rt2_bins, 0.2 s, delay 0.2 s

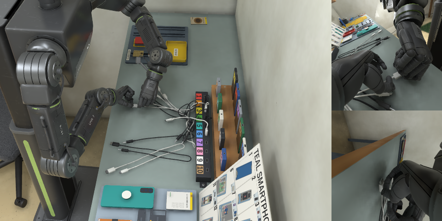R 251 123 10, 74 12 -67, -16 99 0, 0, tips 14 34 90, 16 42 91, 5 37 54, -8 36 48, -19 35 44. L 274 114 22, -37 0 -93, -1 100 0, 10, tips 14 -23 90, 14 -56 91, 5 -36 62, -9 -34 55, -18 -33 50. Base. Camera 492 -991 1109, -7 70 -71, 99 11 0

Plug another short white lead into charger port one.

0 128 128 128 128 128 128 255 127 124 130 127 132 130 128 128 128 128 128 127 128 128 127 127 128 122 128 128 128 220 128 129 128 128 127 128 128 128 128 128 128 128 128 128 128 128 128 128
